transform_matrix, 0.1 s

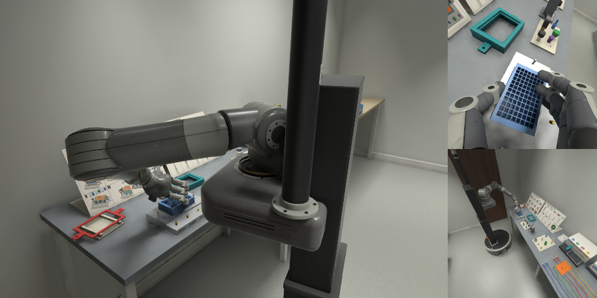R 506 -202 871, -9 -70 -71, -97 -11 23, 61, tips 0 -47 176, 30 38 177, 0 38 177, -30 53 178. Base. Camera -165 668 1467, 42 -84 -34, -89 -45 -1
matrix: 0.237 -0.968 -0.087 0.506 -0.705 -0.110 -0.701 -0.202 0.668 0.227 -0.708 0.871; gripper: 0.061; thumb: 0.000 -0.047 0.176; index: 0.030 0.038 0.177; middle: 0.000 0.038 0.177; ring: -0.030 0.053 0.178
base: 0.000 0.000 0.000

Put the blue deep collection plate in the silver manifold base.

matrix: 0.236 -0.968 -0.086 0.506 -0.706 -0.110 -0.700 -0.202 0.668 0.226 -0.709 0.864; gripper: 0.047; thumb: 0.000 -0.039 0.175; index: 0.030 0.039 0.177; middle: 0.000 0.039 0.177; ring: -0.030 0.040 0.177
